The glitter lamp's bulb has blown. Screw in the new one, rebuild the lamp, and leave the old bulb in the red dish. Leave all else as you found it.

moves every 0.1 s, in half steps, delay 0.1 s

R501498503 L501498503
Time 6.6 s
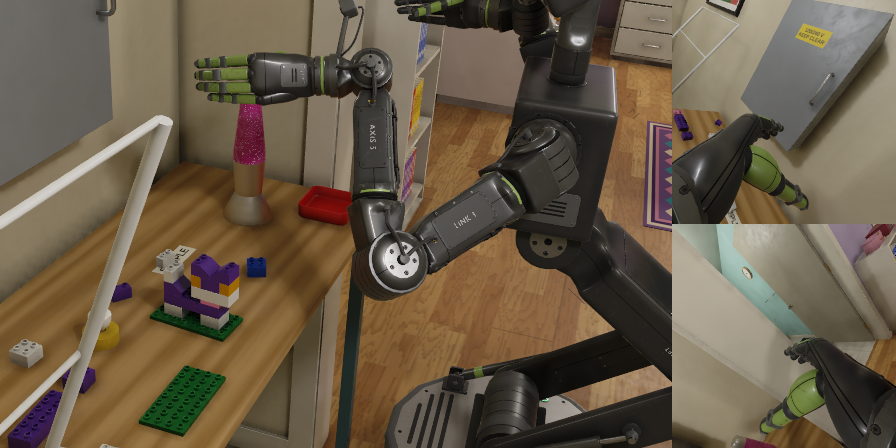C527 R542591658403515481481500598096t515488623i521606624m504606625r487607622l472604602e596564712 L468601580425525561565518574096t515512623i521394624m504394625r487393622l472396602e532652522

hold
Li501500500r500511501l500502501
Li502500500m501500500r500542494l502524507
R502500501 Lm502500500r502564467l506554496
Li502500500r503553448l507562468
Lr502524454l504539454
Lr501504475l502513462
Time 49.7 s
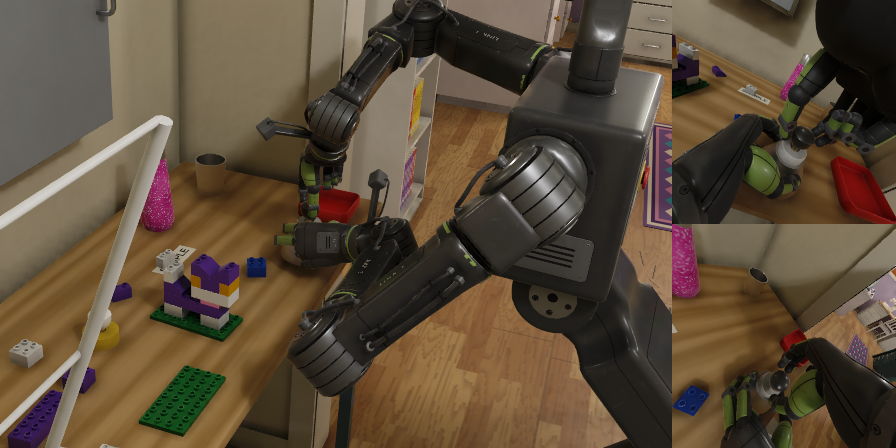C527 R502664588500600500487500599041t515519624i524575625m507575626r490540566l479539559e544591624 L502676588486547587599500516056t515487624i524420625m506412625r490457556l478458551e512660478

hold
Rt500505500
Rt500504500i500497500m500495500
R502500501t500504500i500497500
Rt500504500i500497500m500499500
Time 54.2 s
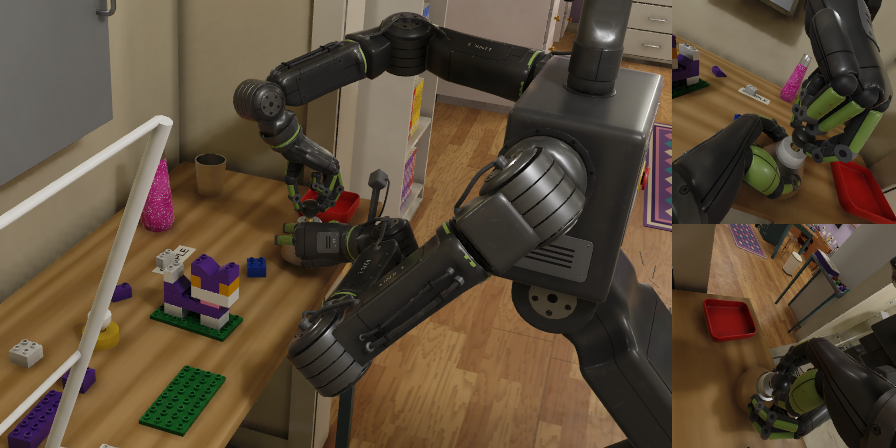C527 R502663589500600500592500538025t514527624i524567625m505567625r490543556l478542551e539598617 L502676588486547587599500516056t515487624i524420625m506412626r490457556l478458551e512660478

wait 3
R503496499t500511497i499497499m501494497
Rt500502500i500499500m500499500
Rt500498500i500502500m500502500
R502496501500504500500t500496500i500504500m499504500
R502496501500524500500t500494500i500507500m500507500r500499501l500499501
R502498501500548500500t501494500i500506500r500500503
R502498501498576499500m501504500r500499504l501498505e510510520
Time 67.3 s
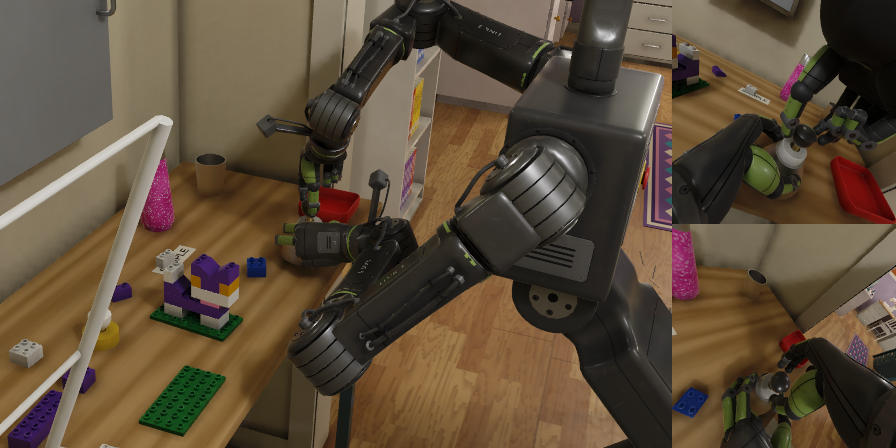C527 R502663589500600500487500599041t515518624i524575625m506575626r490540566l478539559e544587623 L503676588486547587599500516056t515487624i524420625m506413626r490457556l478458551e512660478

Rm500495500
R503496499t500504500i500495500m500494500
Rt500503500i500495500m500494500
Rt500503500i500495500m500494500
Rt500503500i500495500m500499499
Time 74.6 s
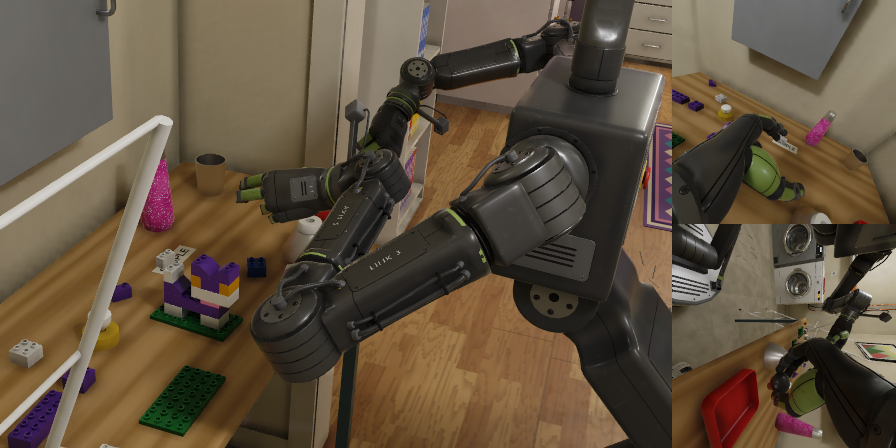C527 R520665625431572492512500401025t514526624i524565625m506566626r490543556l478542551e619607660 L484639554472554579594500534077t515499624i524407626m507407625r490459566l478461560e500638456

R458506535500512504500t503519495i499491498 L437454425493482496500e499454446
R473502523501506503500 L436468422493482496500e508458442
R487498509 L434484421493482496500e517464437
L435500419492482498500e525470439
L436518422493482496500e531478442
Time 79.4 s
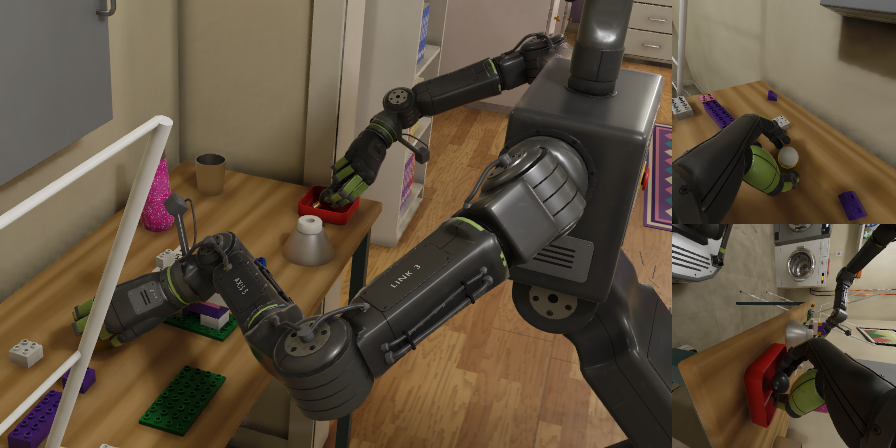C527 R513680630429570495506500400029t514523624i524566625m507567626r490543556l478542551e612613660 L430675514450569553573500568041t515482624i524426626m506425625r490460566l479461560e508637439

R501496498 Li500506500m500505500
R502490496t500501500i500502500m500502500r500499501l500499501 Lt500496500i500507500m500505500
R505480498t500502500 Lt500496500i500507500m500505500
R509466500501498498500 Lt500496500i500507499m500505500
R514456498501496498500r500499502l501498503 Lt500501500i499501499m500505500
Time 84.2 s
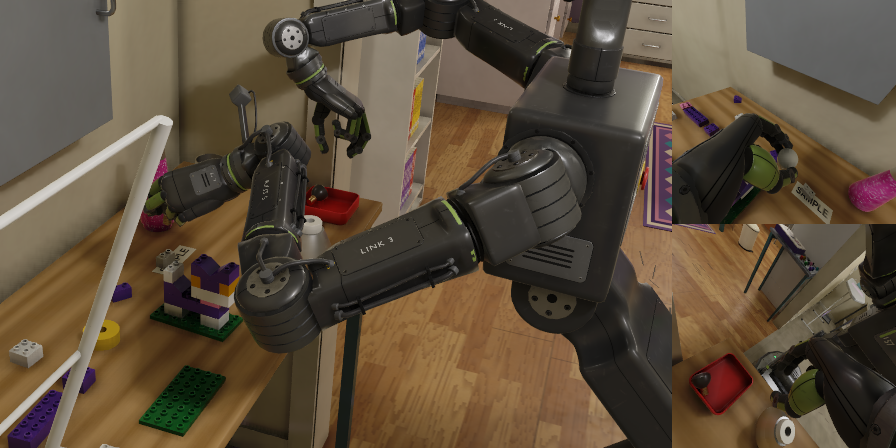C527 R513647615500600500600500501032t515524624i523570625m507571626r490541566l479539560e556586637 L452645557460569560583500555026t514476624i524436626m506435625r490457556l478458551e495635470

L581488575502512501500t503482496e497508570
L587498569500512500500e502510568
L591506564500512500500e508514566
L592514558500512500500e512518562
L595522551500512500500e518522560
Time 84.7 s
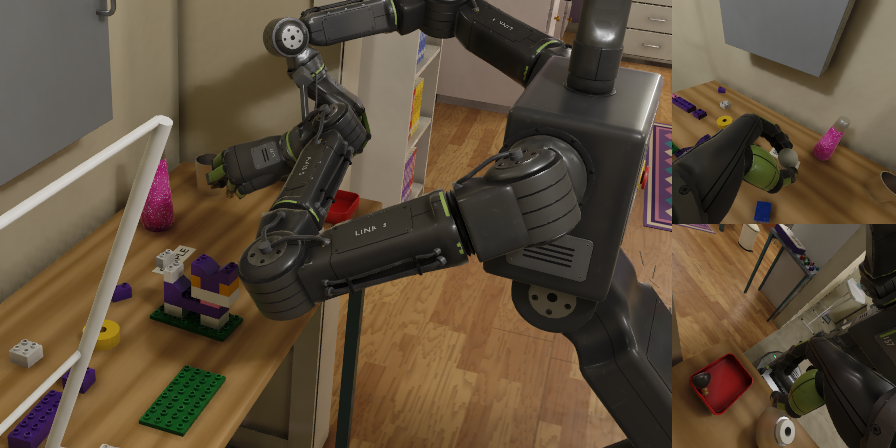C527 R513647615500600500600500501032t515524624i523570625m507571626r490541566l479539560e556586637 L475645576466568565589500546026t515476624i524436626m506435625r490457556l478458551e496638489

L594528544500512500500e524526556
L591534538501510498500e526528548
L579534530501508498500e524524538
L561532521500506500500t502481495i498511496
L539524512500504500500m500507497
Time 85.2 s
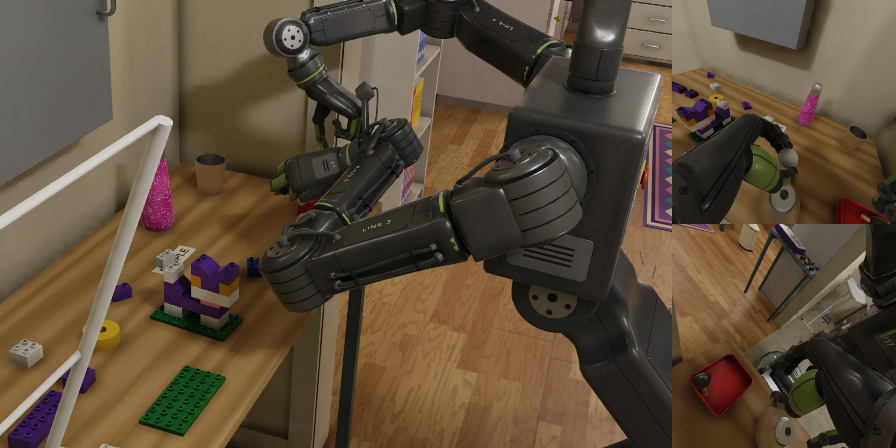C527 R513647615500600499600500501032t515524624i523570625m507571626r490541566l479539560e556586637 L498653587473569567593500538026t515476624i524436626m506435625r490457556l478458551e502645501

L519516503t503480494
L507508499500502500500m500508497
hold
L501500498
hold
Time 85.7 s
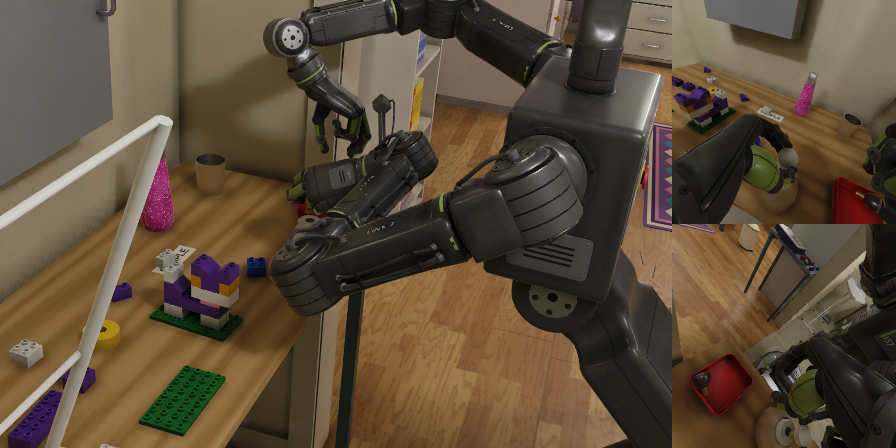C527 R513647615500600499600500501032t515524624i523570625m507571626r490541566l479539560e556586637 L502657588474569568593500536025t516476624i524436626m506435625r490457556l478458551e504646501

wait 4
L502498496t501480495i499512497
hold
L502498496
hold
hold
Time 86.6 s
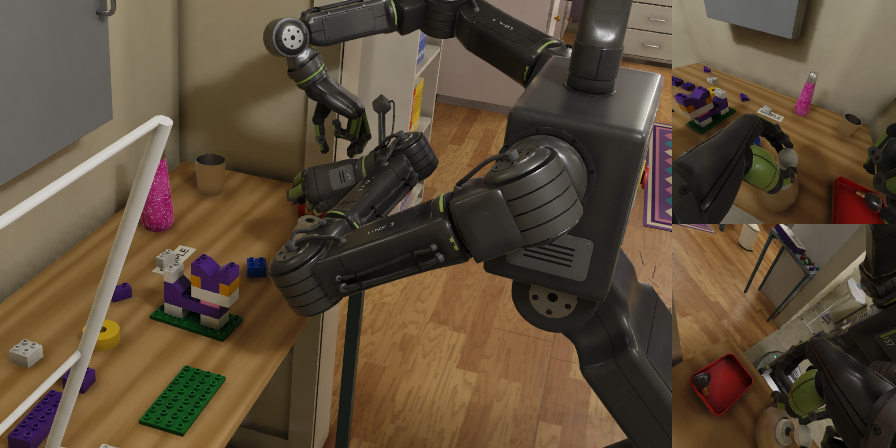C527 R513647615500600499600500501032t515524624i523570625m507571626r490541566l479539560e556586637 L502657588474569568593500536025t514476624i525437626m507435625r490457556l478458551e504646501

L501500498503500495500
L499504497503500490500
L500508496501500489500
L500510496501500489500
L501512498
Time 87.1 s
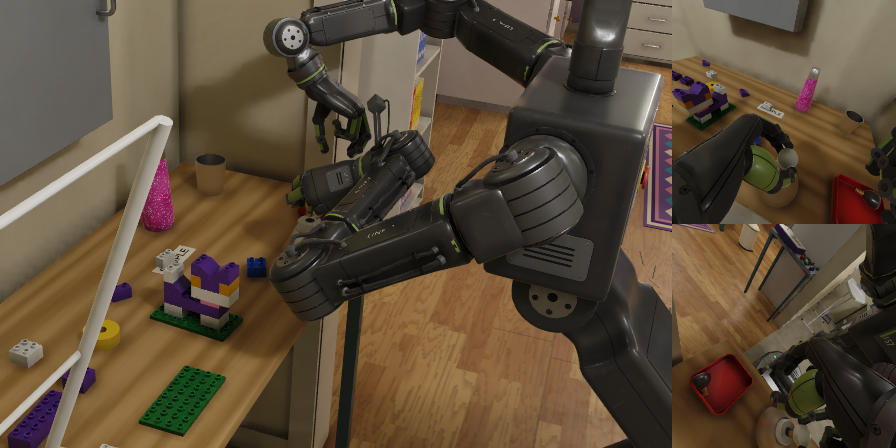C527 R513647615500600499600500501032t515524624i523570625m507571626r490541566l479539560e556586637 L502659588479570568593494536025t514476624i525437626m507435625r490457556l478458551e504648500

L501514498
L501512498t504480495m499508497
L501506498
L501502498500504500500
L501500498500510500500
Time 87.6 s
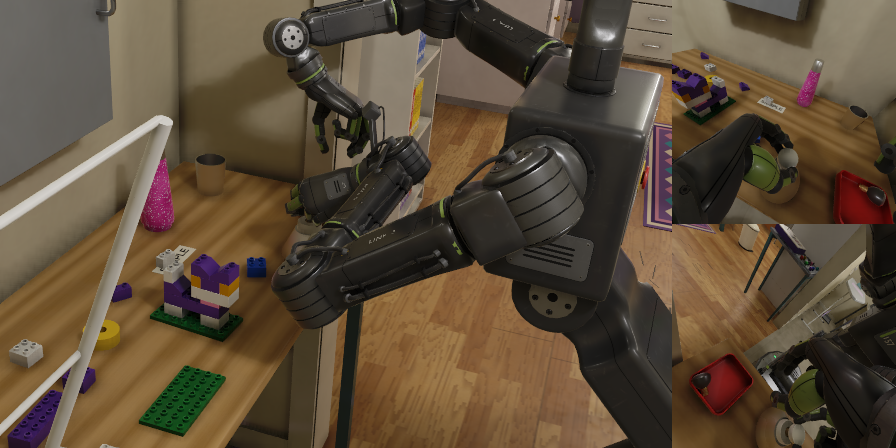C527 R513647615500600499600500501032t515524624i523570625m507571626r490541566l479539560e556586637 L502662588480570569593492536025t515476624i525437626m506435625r490457556l478458551e505649498

L498500499500522500500e484486470
L496500498500532500500
L496500498500536500500
L496500498500536500500
L498498499500532500500
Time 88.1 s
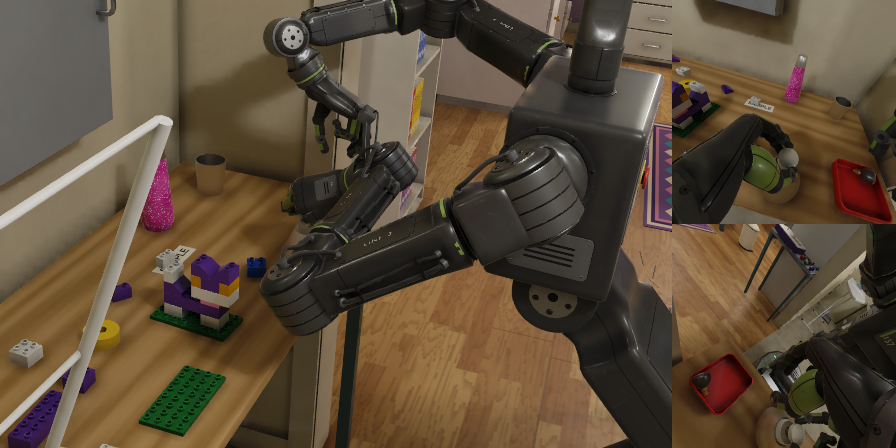C527 R513647615500600500600500501032t515524624i523570625m507571626r490541566l479539560e556586637 L502662588497570571599492512025t516476624i525437626m506435625r490457556l478458551e500646487

L498498499500528500500t501480495
L500498500500518500500
hold
hold
hold
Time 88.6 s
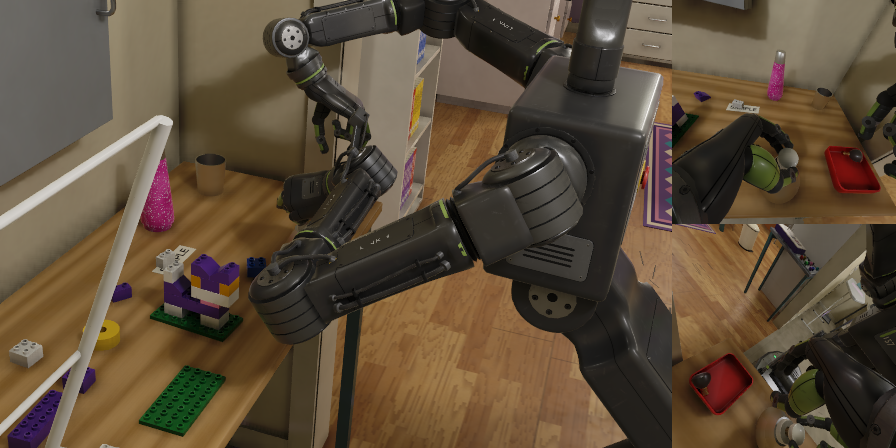C527 R513647615500600500600500501032t515524624i523570625m507571626r490541566l479539560e556586637 L502662588509570571600492495025t516476624i525437626m506435625r490457556l478458551e499644482

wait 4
L502500501
L504500502
hold
hold
Rt500492501i500508500m499508500 L503500499t500490498i499506498m500504499
Lt501500500i500500501m500501500e496494500
Lt500502500i500498500m500498500
Lt500504500i500496500m500496500
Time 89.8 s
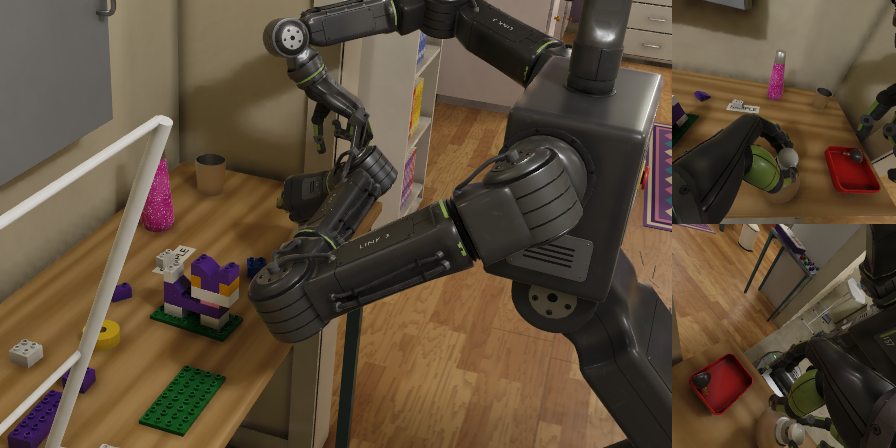C527 R513648615500600500600500501046t514517625i523578625m506578626r490541566l479539560e556586637 L502662588509570571600492495028t516477624i525435627m506434625r490457556l478458551e498643482

Lt499510500i500486499m500489500r500501502l500501501
L502494496t499521500i500474498m500476500r500504503l501503503
L500490491t500524500i499471499m500473500r500501505l501502505
R500498496 L498486486t500516500i499481499m500481500r500501504l500501503
R496500485 L499486484r500500507l500500502
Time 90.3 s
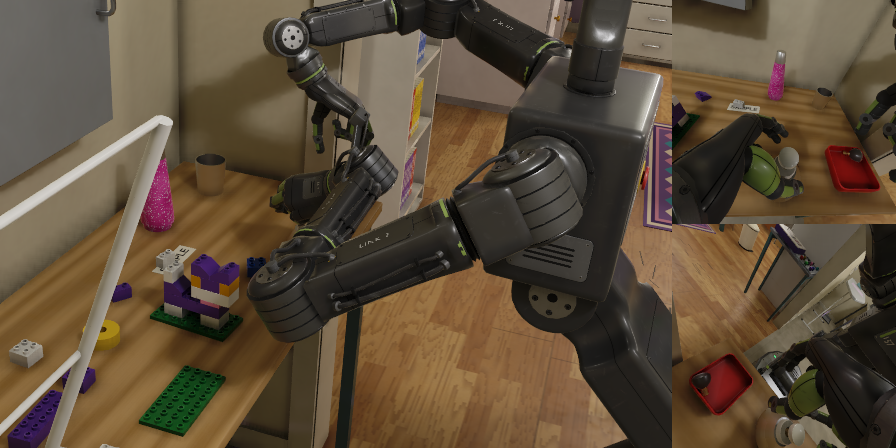C527 R513647615500600500600500501047t514516625i523578625m506579626r490541566l479539560e556586637 L502661587509570571600492495082t515501625i524404625m506406625r490459560l479461555e498643481

R491504469 L500488482504498500500i499499500r500501505l500500502
R480508446 L503498484508494502500r500500504
R472512426 L504508487509492504500
R469514418e452510443 L505520489511490505500i500501500r500500501l500500502
R472514422500502500500e455510442 L509526491515488505500
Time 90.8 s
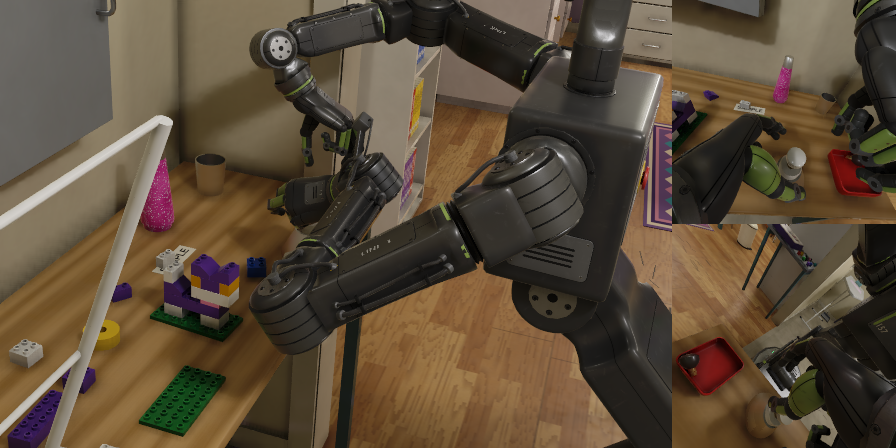C527 R507651600500600500600500501047t514516625i523578625m506579626r490541566l479539560e547588628 L502662583503565576600495500084t515503625i524403625m506404625r490460566l478461557e500646477

R479508438e466506452 L512530493517488506500
R486504460e479510470 L512530495517488506500l501500501
R495502482e489508486 L510530494517488506500l501500501
Re495504496 L509530495515488505500
L506528501513490506500
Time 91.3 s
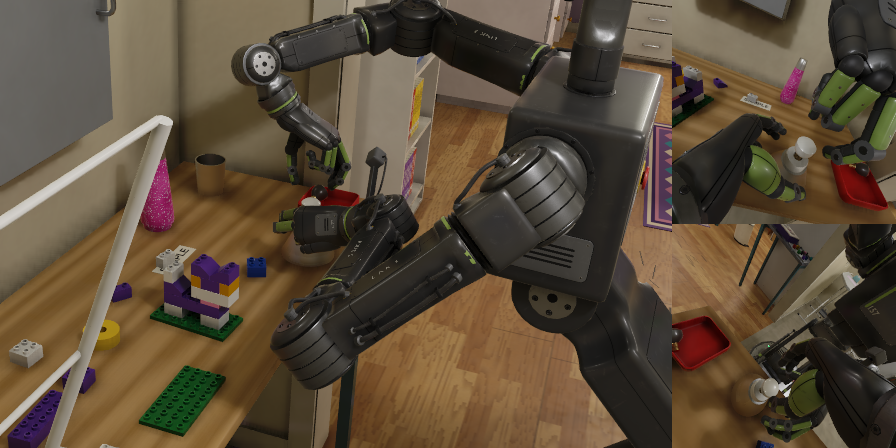C527 R503652590500600500600500500047t514516625i523578625m506579626r490541566l479539560e542590620 L504670582491552585599499511084t515503625i524404625m506404625r490460566l479461559e508656473

R502498501 L506526505511492505500
L503520512507494504500
L502516519504496502500
L499512520
L498510517e498500517
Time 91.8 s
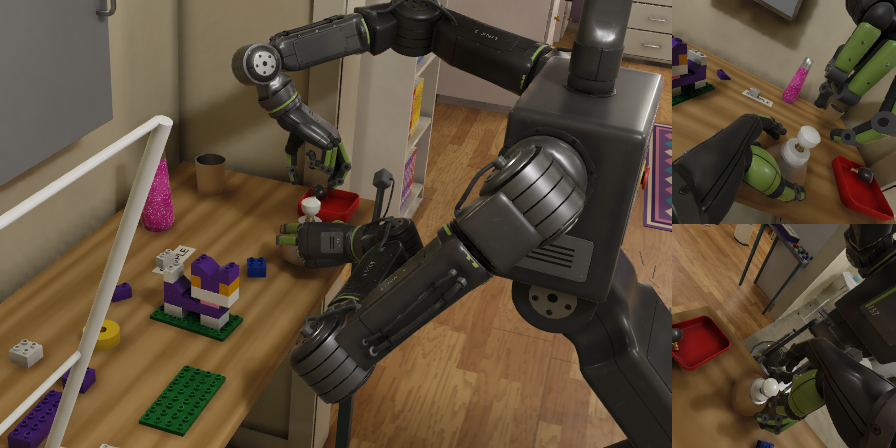C527 R503652590500600500600500500047t514516625i523578625m506579626r490541566l479539560e542590621 L504675586486547587599500516084t515503625i524404625m506404625r490460566l479461559e513661476

L498506513
L501502507
L501500503
hold
L502498501
L502498501
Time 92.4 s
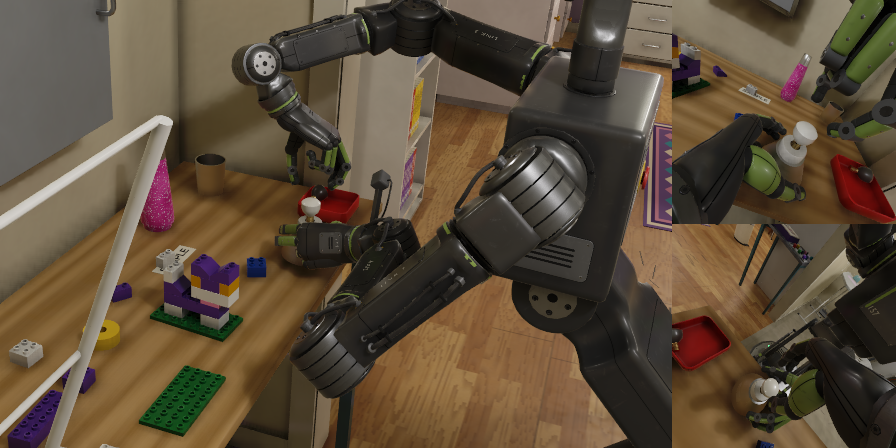C527 R503652590500600500600500500047t514516625i523578625m506579626r490541566l479539560e542590621 L503676588486547587599500516084t515503625i524404625m506404625r490460566l479461559e513661478

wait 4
R501498498
hold
hold
hold
R502504496 Lt500496500i500506500m500505500
R501512494
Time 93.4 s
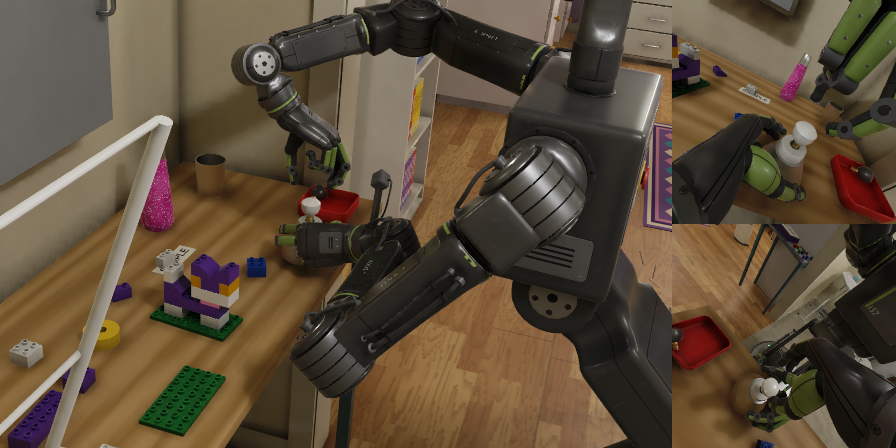C527 R503653590500600500600500500047t514516625i523578625m506579626r490541566l479539560e542590620 L503677588486547587599500516082t515502625i524405625m506405625r490460566l479461559e513661478

R501522494 L501498498t500496500m500505500
R500528496 Lt500496500i500506500m501500500
R501530498 L502496496t500496500i500506500
R501528498 Li500506500m500499500
R501518498 L501498498t500496500i500505500
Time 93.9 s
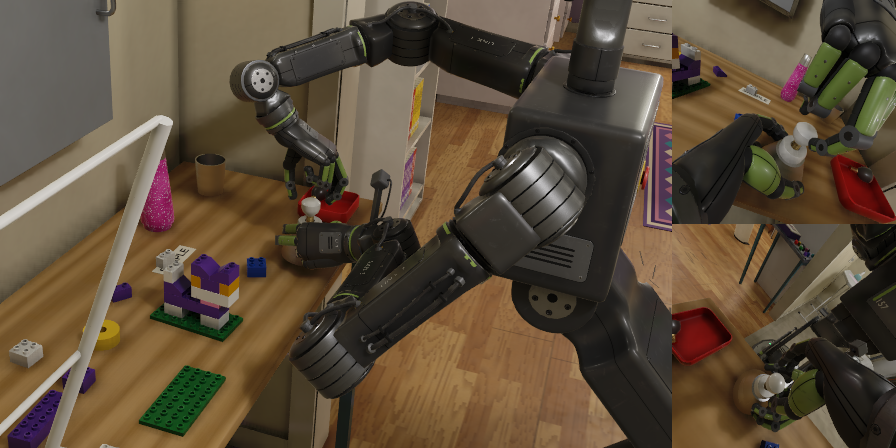C527 R502660589500600500600500500047t514516625i523578625m506579626r490541566l479539560e540595620 L503676587486547587599500516069t515496625i524415625m507407625r490460566l479461559e512661478

R503510499e495498493 Li500505500
R503504499e496494494 Lt500496500i500501500
Re498504499 Lt500497500i500499500
Lt500496500
R502500501
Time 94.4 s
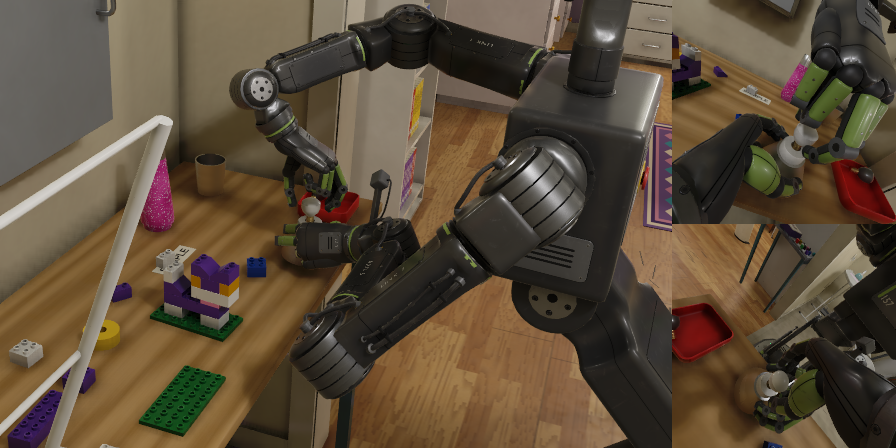C527 R503662589500600500600500501047t514516625i523578625m506579626r490541566l479539560e540595619 L503676587486547587599500516064t515491625i524416625m506407625r490460566l479461559e512661478

Lt500496500
hold
Lt500497500
Lt500494499i500504500m500504500
Lt501481497i499511499m500511499r500500497l500500498
Lt502468493i499517498m500517498
Lt502466492i498518498m500517498r500500497l501500497
Lt502464490i498520497m499519497r500500497
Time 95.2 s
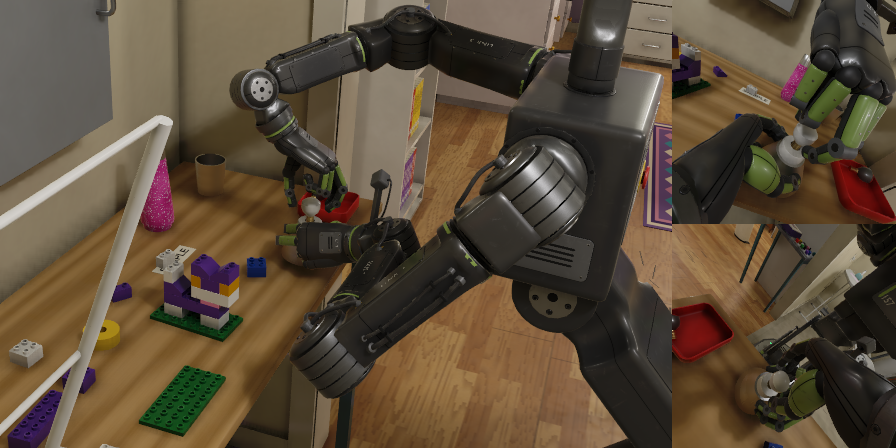C527 R502662589500600500600500501047t514516625i523578625m506579626r490541566l479539560e540596619 L503676587486547587599500516056t516485624i524418625m507411625r490460563l479461556e513661478

Lt502464490i498521497r500500497l501499498
Lr500500497l500500498
Rt501508500i500495500m500494500 Lr500500497l500500498
R503496499
Rt500508500i500495500m500494500 Lr500499497l500499498
Rt500506500i500495500m500494500
R502500501t500505500i500495500m500494500
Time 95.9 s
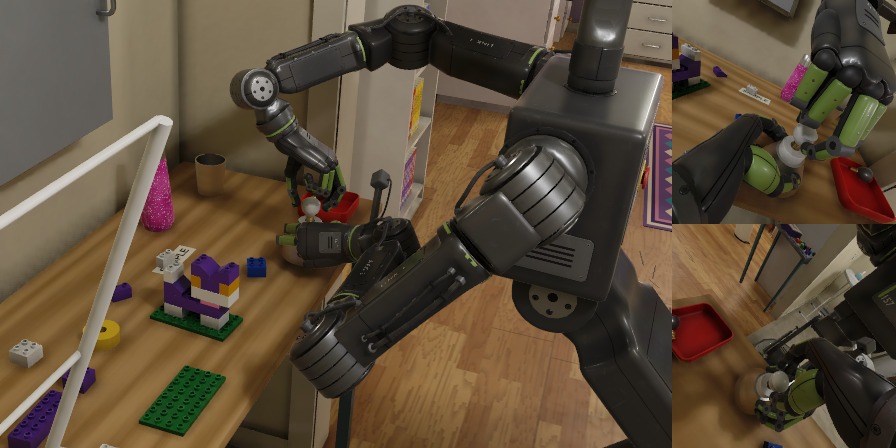C527 R503662589500600500600500501034t515524625i523573625m506572626r490541566l479539560e540595619 L503676587486547587599500516056t516485624i524418625m506411625r490460558l479460553e512661478

Rt500501499i500495500m500494499 Lr499499499l500499498
Ri500495500m500494499
Ri500495500m500499499
Rt500502500i500499500m500499500 Lr500499499
Rt501510498i500497499m500496498r500500499l500500499
R500498500500504500500t502517496i499494498m500492497r500500497l500500497
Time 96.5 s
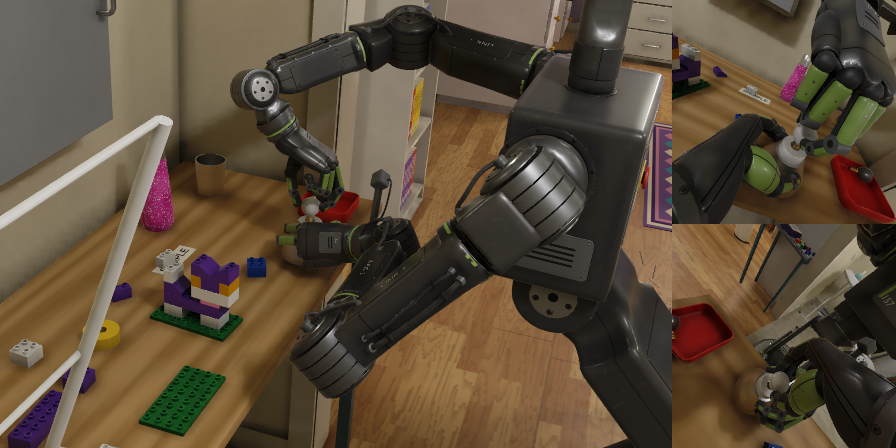C527 R503662589500600500600500501028t515524624i524567626m506568626r490541566l479539560e540596619 L503676587486547587599501516056t516485624i524418625m506411625r490458557l478459551e512661478

R501498498500520500500t502515496l501500497
R501496498500544500500r500500497
R502496501498570499500t501514497r500500497l501501497e521502535
R502496501498590499500i499493498
R500494500499600497500r500500497e543496559
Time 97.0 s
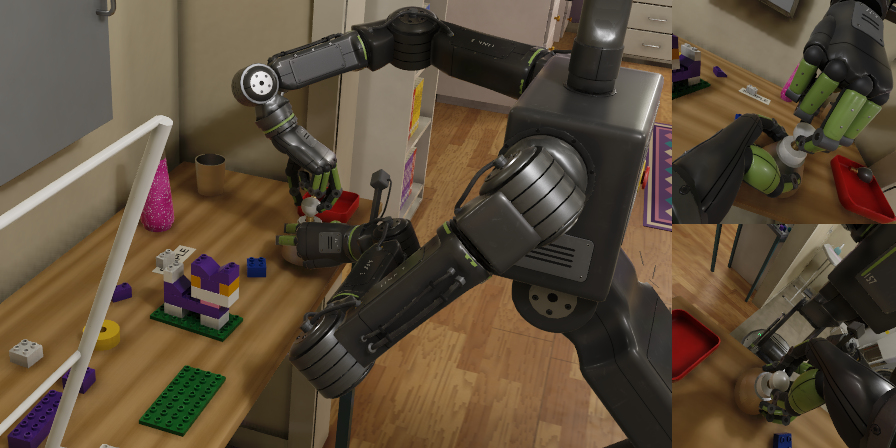C527 R503662589500600500592500461026t515527624i524567625m506567625r490541561l480539556e545597627 L503676587486547587599500516056t516485624i524418625m506411625r490458556l478459551e512661478

R500494500499602497500t501515496i499492498m500491497r500500497l500500498
R500494500498602499500t502517495i499491497m500490496l500500498
R500494500498602499500t502519494i498490497m500489496r499501497l500500498e570486567
R500494500498602499500l500501498
R501494498500602500500e569468549
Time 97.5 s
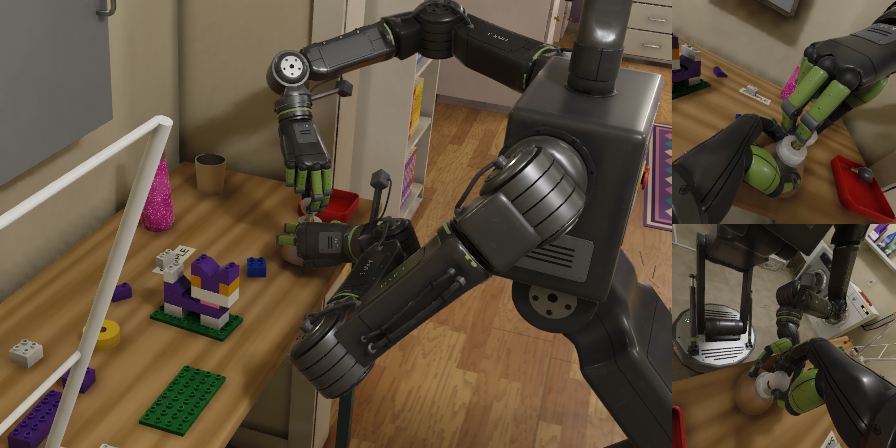C527 R503663589501600500522500402025t515527624i524567625m506567625r490541557l479540552e561594643 L503676587486547587599501516056t516485624i524418625m506411625r490458556l478459551e512661478

R501494498499602502500r500501499l500501499
R499494497497600501500e549436517
R499492497496582500500
R498494495497562501500
R497496492500554500500
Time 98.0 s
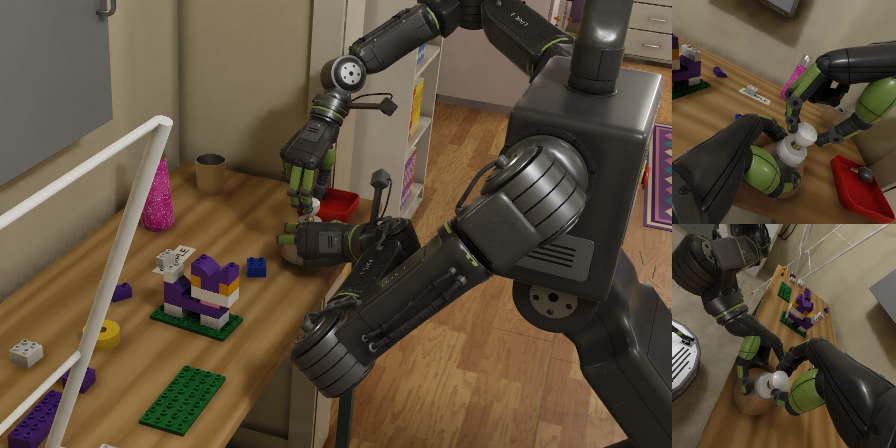C527 R503663589500600500441500419025t515527624i524567625m506567625r490542556l478541551e571578646 L503676587485547587599501516056t516485624i524418625m506411625r490458556l478459551e512661478

R498494495500550500500e479400434
R499494497498538499500e486436451
R502494496498526499500e496476480 Lt500464490m500519497r500499499
R502494496498522499500t501517496i499492498m500491497r500501499l500501499e503496499
R502494496498522499500t501514497i499494499m500493498e507514517
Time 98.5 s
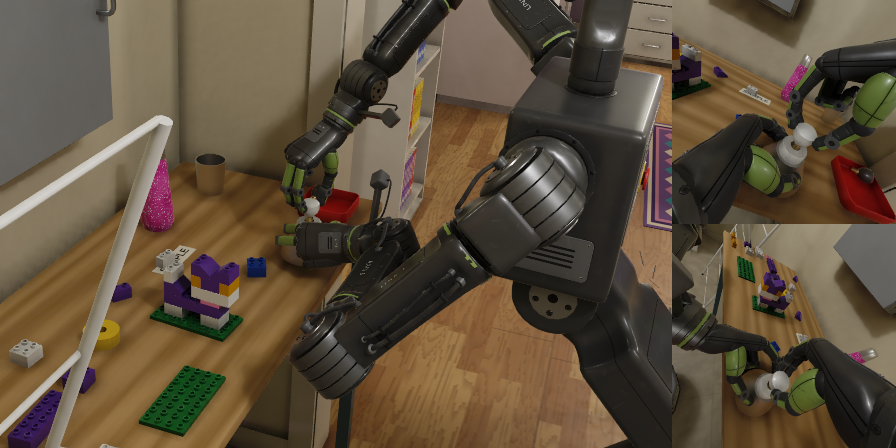C527 R503663589501600500416501445025t515527624i523567625m506567625r490542556l478541551e568564637 L503676587485547587599501516056t515485624i524418625m507411625r490457556l478459551e512661478

R501494498500524500500
R503496499500522500500
R501496498499522502500t502516496i499493498m499491497
R501496498500522500500t502514496m499492497
R503496499500524500500
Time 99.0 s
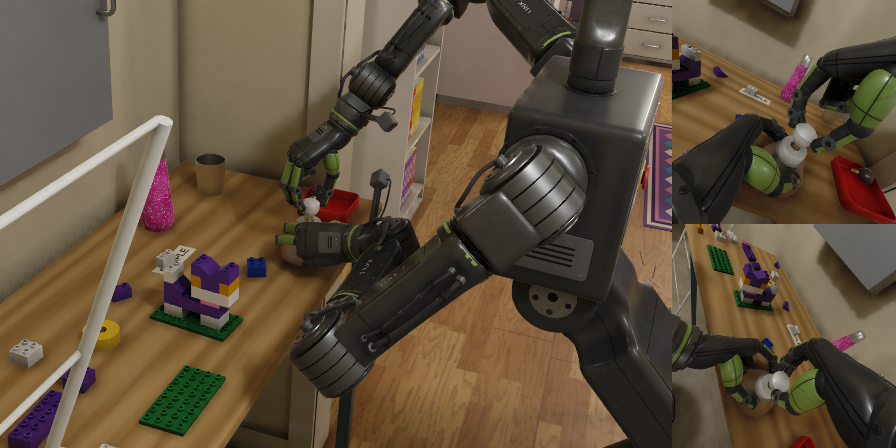C527 R503663589500600500407500464025t514526624i524567626m506567626r490543555l478542550e570572643 L503676587485547587599500516056t515485624i524418625m507411625r490457556l478459551e512661478

R503498499501546498500m500492497
R503498499501578498500e471522490
R503498499501596498500
R501498498499602497500t502515496e437504451
R503498499499602497500t502517495i499491497m500491496
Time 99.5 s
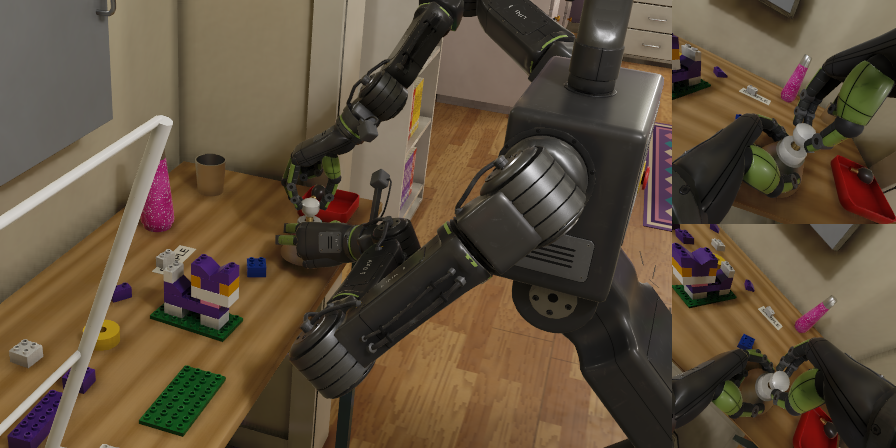C527 R502663588500600500403500525025t515527624i524567625m506567626r490543555l478542550e561577638 L503676587485547587599500516056t515485624i524418625m507411625r490457556l478459551e512661478

R503500499501602498500t502519494i499490497m500490496e430506433
R503500499501604498500
R503498499501602498500m500490496e446512438
R504498500499586497500
R504498500499566497500t501518495i498491498
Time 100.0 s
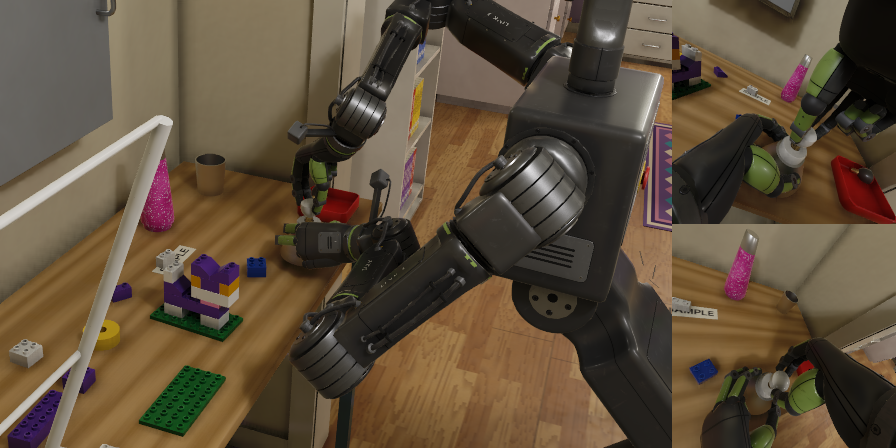C527 R502662588499600500463500593025t515527624i524567625m506567625r490543555l478542550e546580623 L503676587485547587599500516056t515485624i524418625m507411625r490457556l478459551e512661478

R504498500501540498500t501514496i498493498m500492497
Rt501516496i498492498
Rt501518495i498491498m500491497 Lt502464490
Rt500519494i499490497m500490496
Rt500517495i499491498m500491497
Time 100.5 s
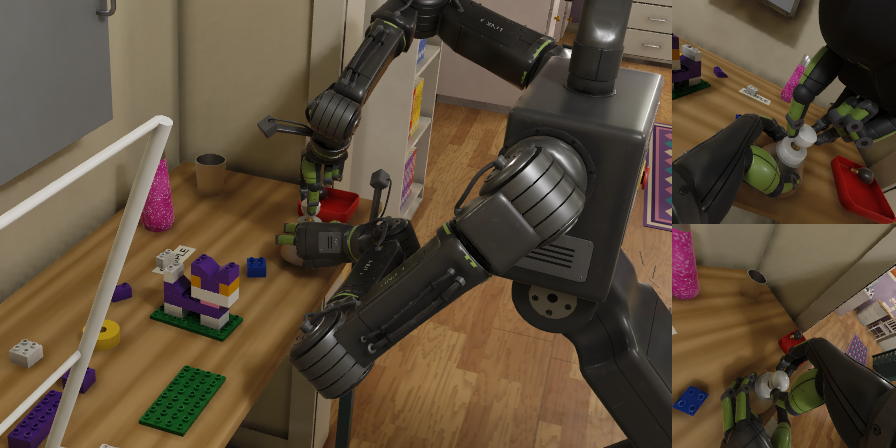C527 R502662588500600501487499599025t516527624i524567625m506567625r490543555l478542550e544582620 L503676587485547587599500516056t515485624i524418625m507411625r490457556l478459551e512661478

Rt500508498i499496499m500496499
R502496501t500499500i499501500m500501500
Rt500497500i499503500m500503500
Rt500495500i500504500m500504500
R502498501500484500500t499493500i500507500m500507500r500499502l500499501
R502498501499460502500r500498506l501498505
R502498501499430502500t499497500i500503500r500499505l500498504e530480535
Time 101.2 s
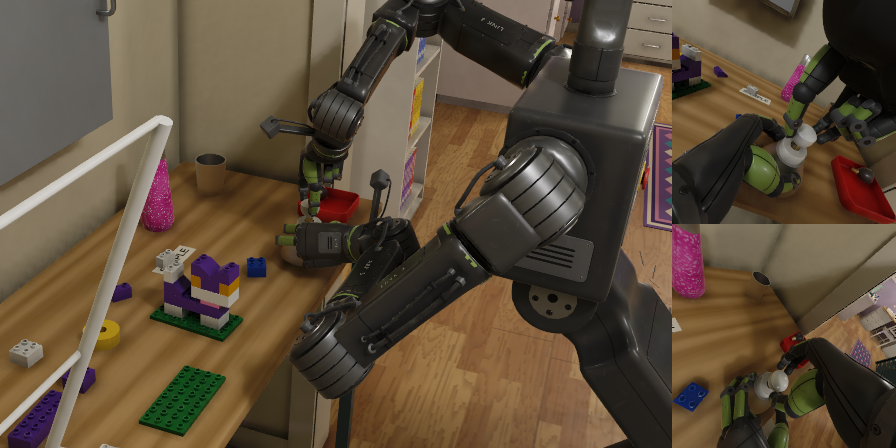C527 R502662588500600500474500596040t516520624i524575626m506574626r490542558l478541552e545581622 L503676587486547587599500516055t516485624i524418625m507411625r490457556l478459551e512661478

R502498501499406502500m500501500r500499507l501498506
R502496501501394503500e558482564
R502496501501390503500r500499505l501499504
R502496501501390503500r500500502e575496570
R502498501499390502500
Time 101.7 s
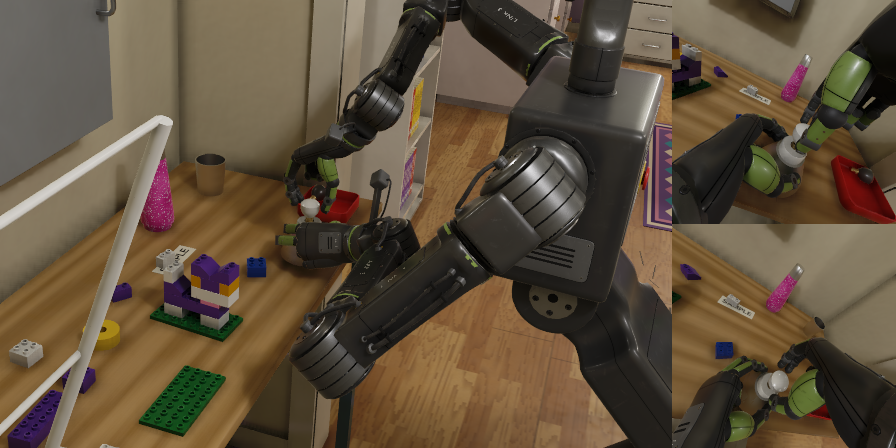C527 R502662588500600500406500534042t515519624i524575626m506575626r490540565l479539559e561577639 L503676587485547587599500516056t515485624i524418625m507411625r490457556l478459551e512661478

R501496498499398502500r500500501e563492544
R500496500499412502500
R501498498499422502500e519460494
R499496497498440504500
R498494499498460504500
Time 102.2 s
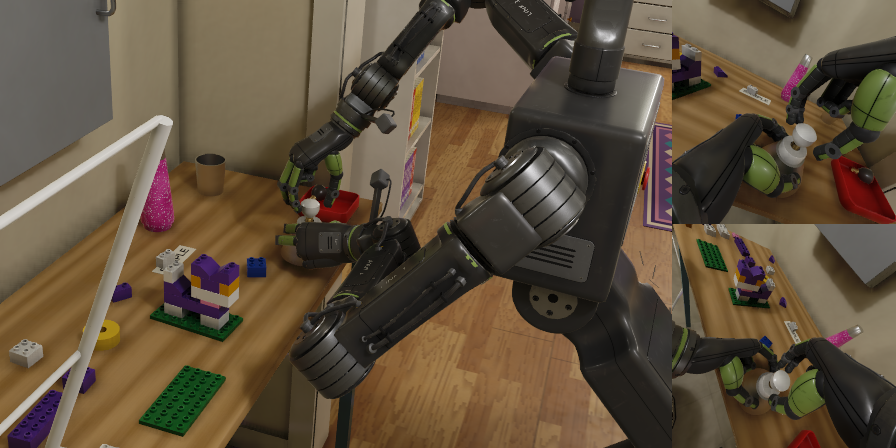C527 R503663588501600500410501457041t515519624i524575626m506575626r490540566l479539559e570570642 L503676587485547587599500516055t515485624i524418625m507411625r490457556l478459551e512661478

R497496501501470503500e494480484
R497496501501472503500
R500498500500470500500
R502498501500470500500
R504498502502470501500
